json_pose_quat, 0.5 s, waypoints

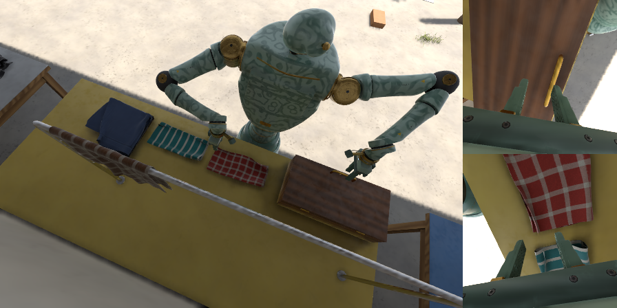R 330 -189 94, 0 1 -100, 100 -1 0, 50. L 268 440 191, 24 0 -97, -97 -1 -24, 39. Base. Camera 771 2 1073, -39 -10 -92, -38 92 6
{"right": {"position": [0.330, -0.189, 0.094], "rotation": [0.003, -0.711, -0.704, -0.004], "gripper": 0.050}, "left": {"position": [0.268, 0.440, 0.191], "rotation": [0.084, -0.707, 0.697, -0.083], "gripper": 0.039}, "base": [0.000, 0.000, 0.000]}

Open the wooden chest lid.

{"right": {"rotation": [0.003, -0.711, -0.703, -0.004]}, "left": {"position": [0.245, 0.448, 0.186], "rotation": [0.090, -0.706, 0.697, -0.090]}}
